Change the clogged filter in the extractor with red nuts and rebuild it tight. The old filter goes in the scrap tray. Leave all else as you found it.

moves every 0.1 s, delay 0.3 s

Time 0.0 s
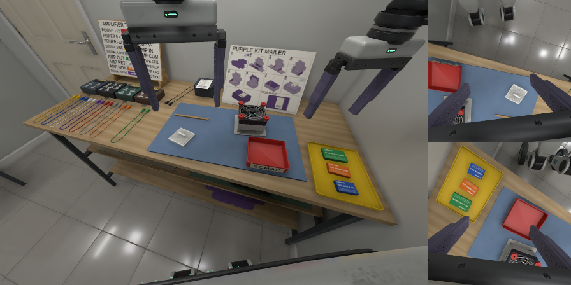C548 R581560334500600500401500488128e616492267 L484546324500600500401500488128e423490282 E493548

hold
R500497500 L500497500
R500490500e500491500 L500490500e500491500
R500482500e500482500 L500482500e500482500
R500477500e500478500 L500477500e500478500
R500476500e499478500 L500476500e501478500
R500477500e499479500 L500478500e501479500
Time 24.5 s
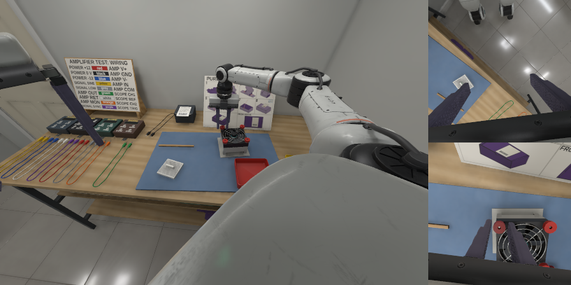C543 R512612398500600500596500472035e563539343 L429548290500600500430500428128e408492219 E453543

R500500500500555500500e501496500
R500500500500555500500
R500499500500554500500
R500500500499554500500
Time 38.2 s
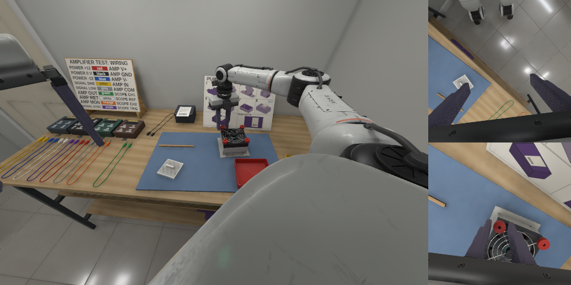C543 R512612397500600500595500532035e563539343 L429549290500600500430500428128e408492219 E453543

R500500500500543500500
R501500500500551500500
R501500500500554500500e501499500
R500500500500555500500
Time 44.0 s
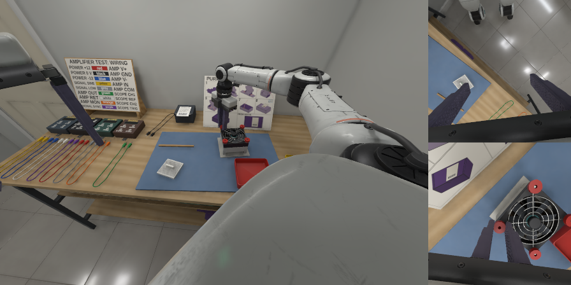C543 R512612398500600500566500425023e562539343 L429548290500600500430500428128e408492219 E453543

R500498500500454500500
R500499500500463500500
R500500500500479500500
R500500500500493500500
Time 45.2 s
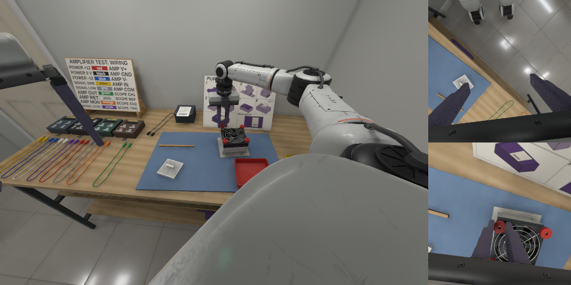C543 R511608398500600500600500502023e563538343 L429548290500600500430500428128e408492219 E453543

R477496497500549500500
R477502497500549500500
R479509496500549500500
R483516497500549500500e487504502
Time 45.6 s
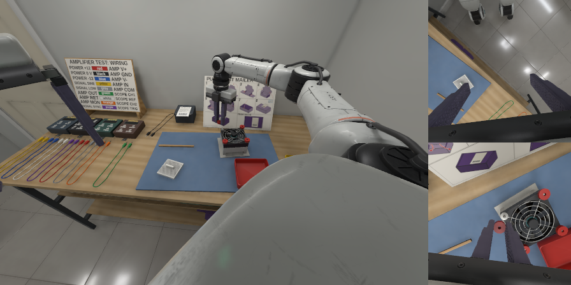C543 R507603397500600500575500434023e560536343 L429548290500600500430500428128e408492219 E453543

R489521499500549500500e492504500
R494525499500549500500e493507501
R498534499500549500500e496511500
R500542500500546500500
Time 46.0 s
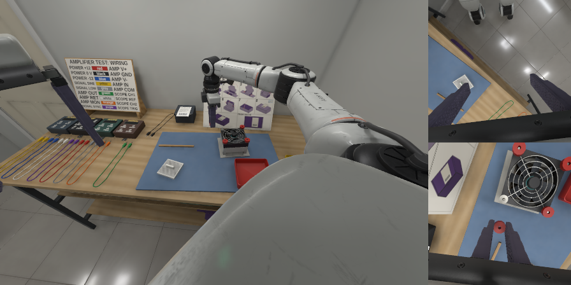C543 R498607395500600500510500401023e553537345 L429549290500600500430500428128e408492219 E453543

R500540500500529501500
R499534500
R500525500
R500517500500500500515
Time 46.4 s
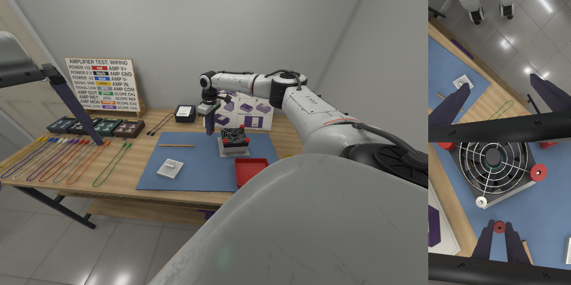C543 R496621395501600500441500419023e550542345 L429548290500600500430500428128e408492219 E453543

R500508500
hold
hold
hold
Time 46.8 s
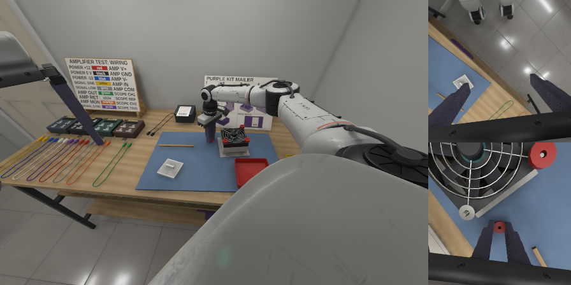C543 R496633395500600500434500425023e548547344 L429548290500600500430500428128e408492219 E453543

hold
R500500500
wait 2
R500492500
R500482500500504500506
R500473500500521500500
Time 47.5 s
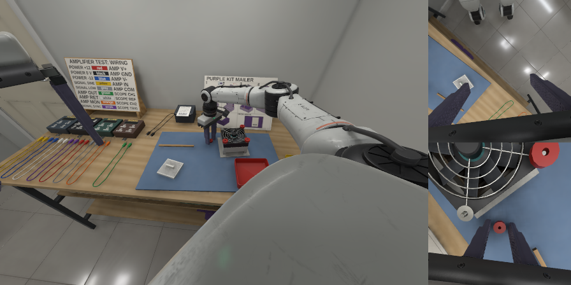C543 R496633395500600500434500425038e548547344 L429548290500600500430500428128e408492219 E453543

R500468500500540500500
R500464500500548500500e505485501
R501462499500550500500e505483501
R507462491499550500500e514484500
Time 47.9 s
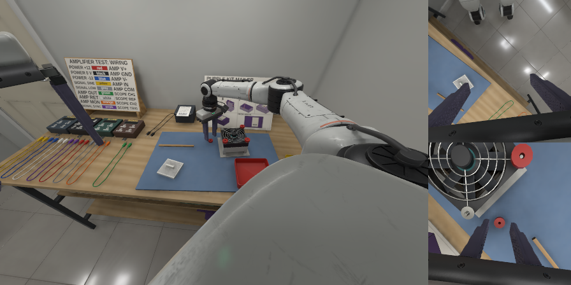C543 R496624395500600500419500441044e550545344 L429548290500600500430500428128e408492219 E453543

R514465482499550500500e524486496
R522478472499550500500e536492494
R527492465499551500500e542497490
R527500464499551500500
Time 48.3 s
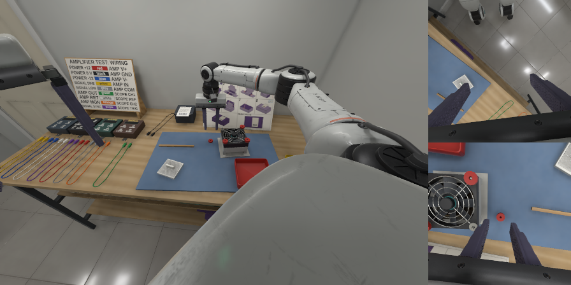C543 R498608393500600500401500513044e554538344 L429549290500600500430500428128e408492219 E453543

R524503467499550500500
R519508474499550500500
R513512482499547500500
R506509491499529500500
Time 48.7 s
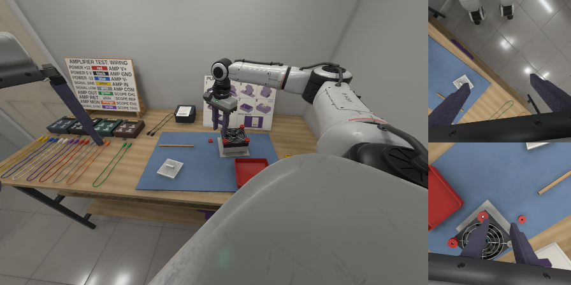C543 R508604378500600501437499578044e571536340 L429548290500600500430500428128e408492219 E453543

R502504497499510500500
hold
hold
R500506500
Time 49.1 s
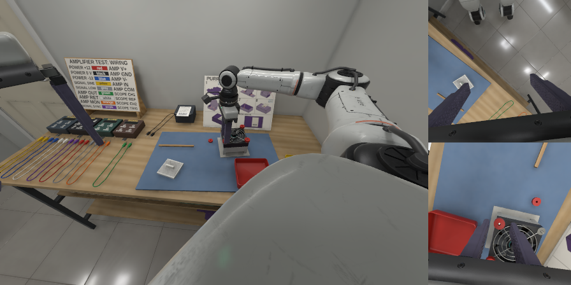C543 R513608371500600500487500599044e580537336 L429548290500600500430500428128e408492219 E453543

R500511500
R500512501
R500510500
R500505500
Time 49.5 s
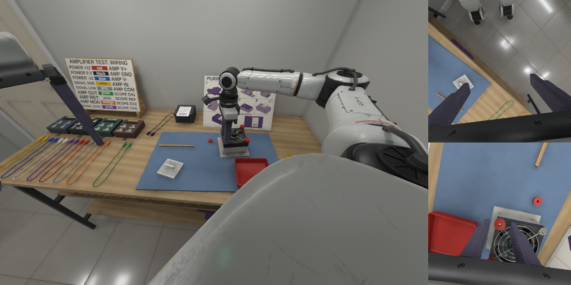C543 R513610371500600500487500599044e580538336 L429548290500600500430500428128e408492219 E453543

hold
hold
R500500500500500500460
R500500500500500500460
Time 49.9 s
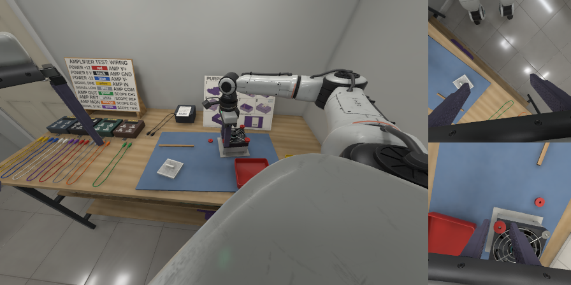C543 R513613371500600500487500599044e580538336 L429548290500600500430500428128e408492219 E453543

R500500500500500500460
hold
R500500500500500500471
hold
R500500500500498500500
R500500500500489500500
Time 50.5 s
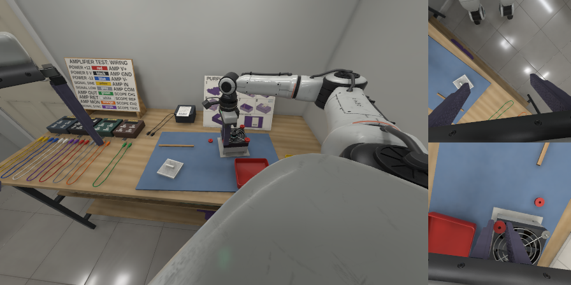C543 R513613371500600500487500599025e580538336 L429548290500600500430500428128e408492219 E453543

R500500500500477500500
R500500500500463500500e500497501
R500500500500452500500
R500500500500448500500
R500500500500447500500
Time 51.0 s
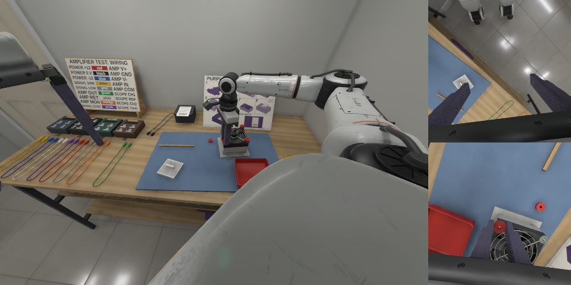C543 R513613371500600500470500595025e580538336 L429548290500600500430500428128e408492219 E453543

R500500500500447500500
R500500500500447500500
R500500500500447500500
R500500500500447500500e500497501
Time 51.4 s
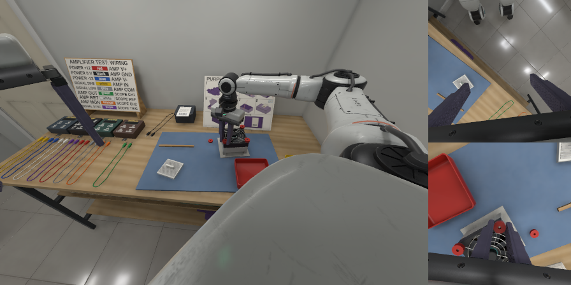C543 R513613371500600500412500548025e579538336 L429549290500600500430500428128e408492219 E453543

R500500500500447500500
R500500500500447500500
R500500500500447500500
R500500500500447500500
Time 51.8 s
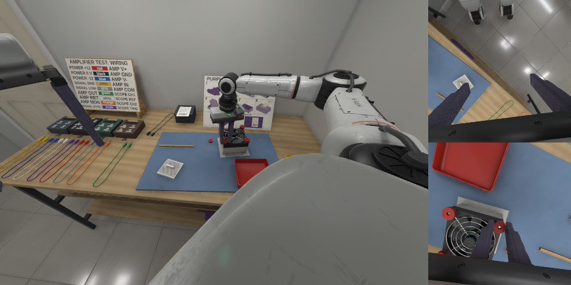C543 R513613371500600500408500461025e579538336 L429548290500600500430500428128e408492219 E453543

R500500500500447500500
R500500500500447500500
R500500500500447500500e501498500
R499500500500447500500
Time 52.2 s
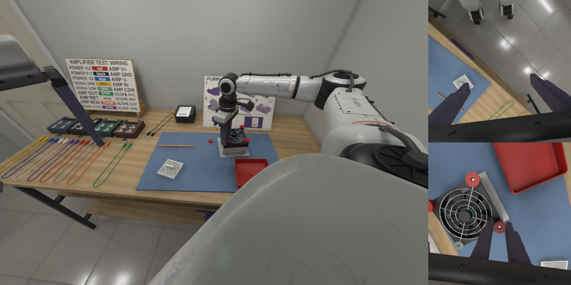C543 R513613371500600500456500410025e579539336 L429549290500600500430500428128e408492219 E453543

R499500500500447500500
R500500500500447500500
R500500500500447500500
R500500500500447500500
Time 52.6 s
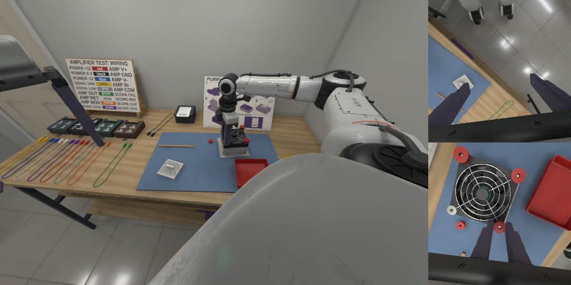C543 R513613371500600500534500406025e579539336 L429549290500600500430500428128e408492219 E453543

R500500500500447500500e500497500 Le501500500
R500500500500447500500 Le500504501
R500500500500447500500
R500500500500448500500
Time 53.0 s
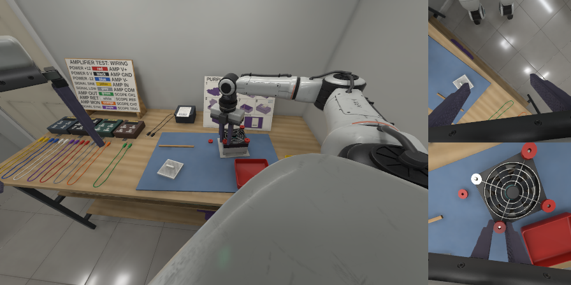C543 R513613371500600500591500459025e579539336 L429549290500600500430500428128e408492219 E453543

R500500500500458500500
R500500500500470500500
R500500500500484500500
hold
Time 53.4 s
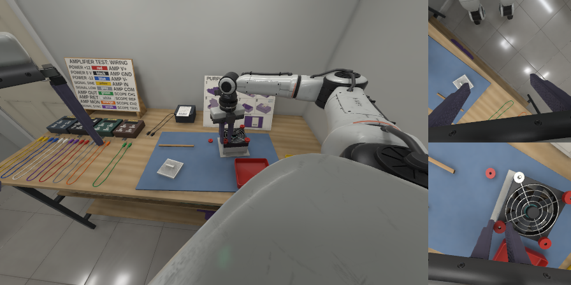C543 R513612371500600500593500537025e580538336 L429548290500600500430500428128e408492219 E453543

R500500500500499500500
hold
hold
R500500500500500500510
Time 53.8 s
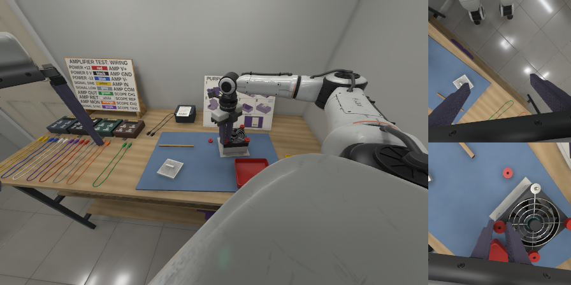C543 R513612371500600500579500562025e580538336 L429548290500600500430500428128e408492219 E453543

hold
hold
hold
R500500500500503500500
R500500500500515500500e500496502
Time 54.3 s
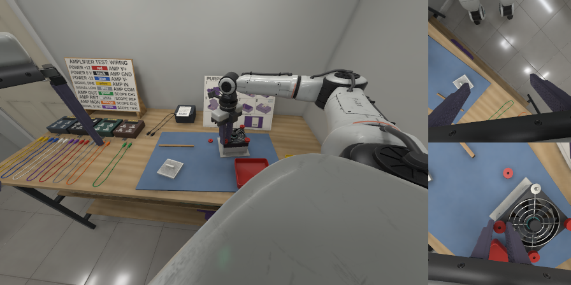C543 R513612371500600500578500562028e580538336 L429548290500600500430500428128e408492219 E453543

R500500500500530500500
R500500500500543500500
R500500500499551500500
R500500500500554500500
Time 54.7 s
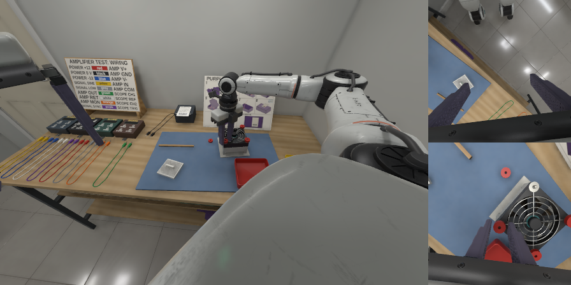C543 R513613371500600500584500554035e580538336 L429548290500600500430500428128e408492219 E453543

R500500500500554500500
R500500500500555500500
R500500500500555500500e500497502
R500500500500555500500
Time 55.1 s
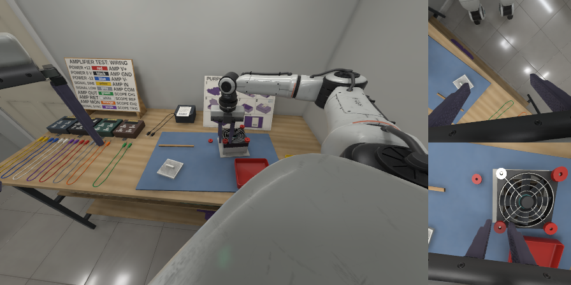C543 R513613371500600500599500484035e579538336 L429548290500600500430500428128e408493219 E453543

R500499500500555500500
R501500500499555500500
R500500500500554500500
R500501500500554500500
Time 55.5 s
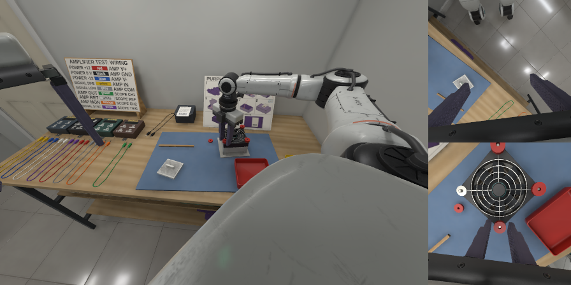C543 R513613371500600500555501416035e580537336 L429548290500600500430500428128e408493219 E453543

R500500500500555500500
R500500500499555500500e500497502
R500500500499555500500
R499500500500555500500
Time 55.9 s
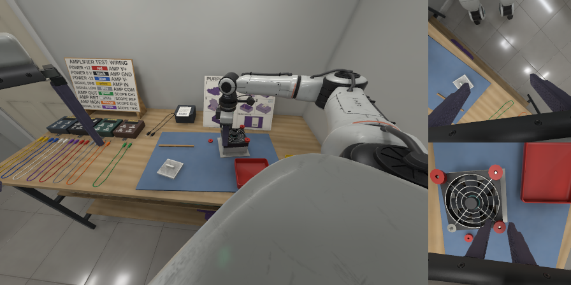C543 R513613371500600500475500403035e580538336 L429548290500600500430500428128e408493219 E453543

R500500500500555500500
R500500500500554500500
R501500500500554500500
R500500500500555500500
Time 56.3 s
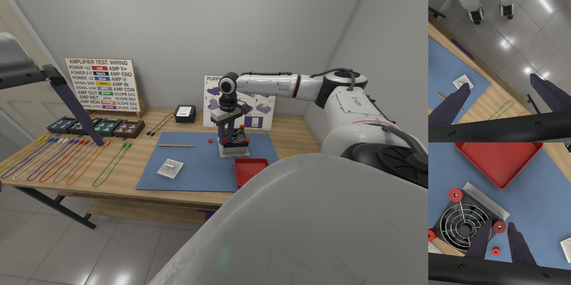C543 R513613371500600500411500454035e579538336 L429548290500600500430500428128e408493219 E453543

R500500500500555500500e500497501
R500500500500555500500
R500500500500553500500
R500501500500547500500
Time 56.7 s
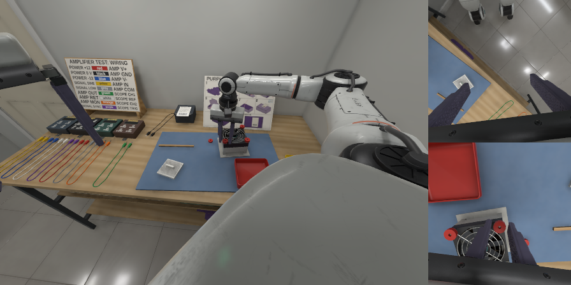C543 R513613371500600500406500534035e580538336 L429548290500600500430500428128e408493219 E453543

R499500500500537500500
R500500500500521500500
hold
hold
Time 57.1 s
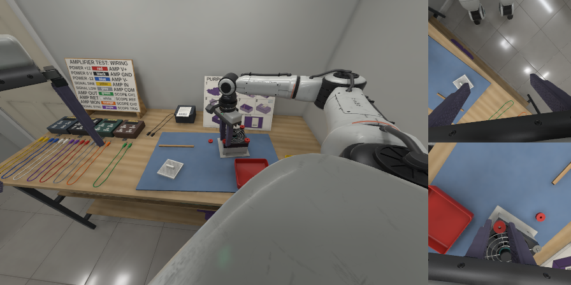C543 R513613372500600500458500591035e579538336 L429549290500600500430500428128e408493219 E453543

R500500500500500500465
hold
hold
hold
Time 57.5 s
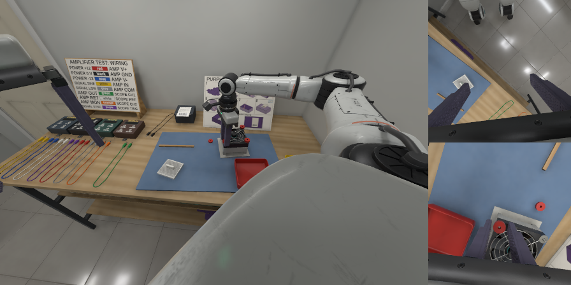C543 R513613371500600500475500597035e579539336 L429549290500600500430500428128e408493219 E453543

R500500500500497501500
R500500500500485501500
R500500500500471500500
R500500500500458500500
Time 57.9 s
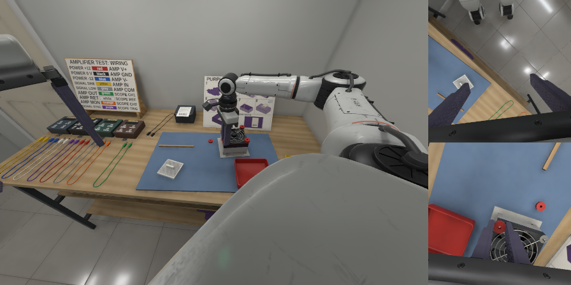C543 R513613371500600500475500597023e579539336 L429549290500600500430500428128e408493219 E453543

R500500500500449500500
R500500500500446500500e500497501
R500500500500445500500
R500500500500445500500
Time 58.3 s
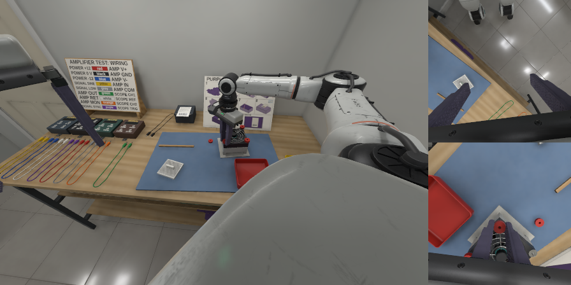C543 R513613371500600500432500573023e579539336 L429549290500600500430500428128e408493219 E453543

R500500500500445500500
R500500500500445500500
R500500500500445500500
R500500500500445500500
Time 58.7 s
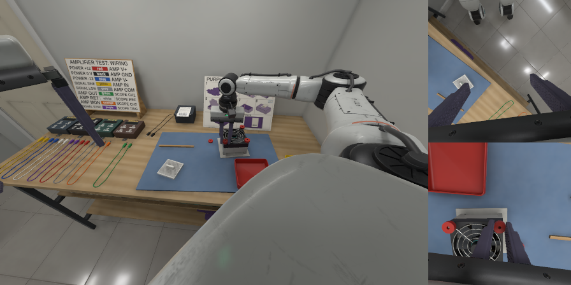C543 R513613371500600500400500498023e579538336 L429549290500600500430500428128e407493219 E453543

R500500500500445500500e501497501
R500500500500446500500
R500500500500446500500
R500500500500445500500
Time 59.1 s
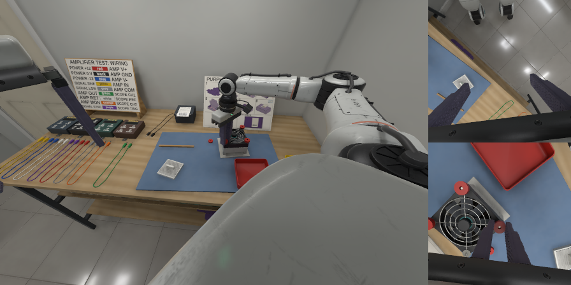C543 R513613371500600500434500425023e579539336 L429549290500600500430500428128e407493219 E453543

R500500500500445500500
R500500500500445500500
R500500500500445500500
R500500500500445500500e500497501
